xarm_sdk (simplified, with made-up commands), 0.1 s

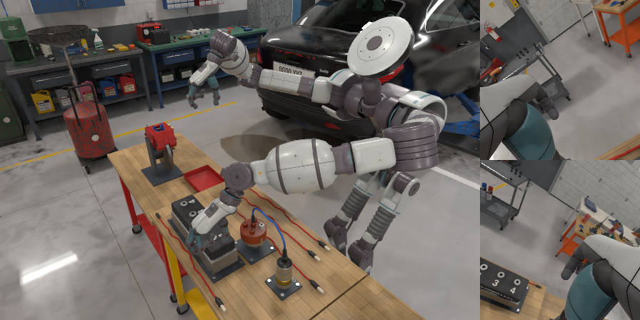R 745 -280 536, -1 0 -100, 100 3 -1, 49, tips 22 7 153, 23 98 147, 9 55 93. L 942 219 282, -1 1 -100, -99 -14 0, 49, tips 22 -7 153, 23 -98 147, 9 -54 93. Base. Camera 1139 884 1009, -36 -77 -52, -90 44 -4
right.set_servo_cartesian([745.5, -279.7, 536.1, -179.3, 0.2, 91.8])
right.set_gripper_position(347)
right.move_thumb(21.6, 7.4, 153.1)
right.move_index(22.6, 98.2, 147.0)
right.move_middle(8.7, 54.6, 92.7)
left.set_servo_cartesian([942.2, 218.8, 282.3, 179.7, 0.7, -82.2])
left.set_gripper_position(348)
left.move_thumb(21.8, -7.4, 153.1)
left.move_index(22.6, -98.4, 147.0)
left.move_middle(8.5, -54.5, 93.2)
base.move(0.0, 0.0, 0.0)

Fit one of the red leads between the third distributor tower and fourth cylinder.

right.set_servo_cartesian([783.0, -289.7, 496.4, -179.9, 0.3, 92.5])
right.set_gripper_position(256)
right.move_thumb(22.7, 17.8, 143.5)
right.move_index(24.6, 89.8, 134.9)
right.move_middle(8.8, 54.6, 92.6)
left.set_servo_cartesian([942.3, 218.7, 263.1, 179.8, 0.7, -82.2])
left.set_gripper_position(255)
left.move_thumb(22.3, -17.8, 143.5)
left.move_index(24.6, -89.5, 134.9)
left.move_middle(8.5, -54.1, 93.7)
